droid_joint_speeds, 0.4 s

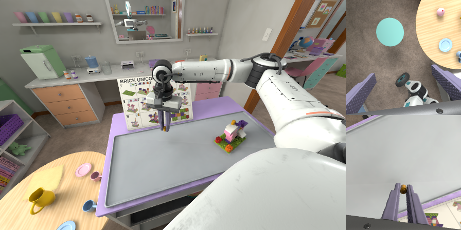R joints 98 52 -96 105 -86 88 105, 459 -249 138, 2 1 -100, 80 60 2, 14. L joints -52 69 74 121 -90 114 -111, 255 500 180, 0 0 -100, 84 -55 0, 128. Torso joints 333. Base. Head -37 40. Camera 138 -51 531, 61 -46 -65, -60 -80 0

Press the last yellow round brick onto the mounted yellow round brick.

[0.18, 0.90, 0.14, 0.47, 0.07, 0.33, -0.52, 1.00, 0.00, 0.00, 0.00, 0.00, 0.00, 0.00, 0.00, 0.00, 0.000, 0.000, 0.000, 0.000, 0.00, 0.00]
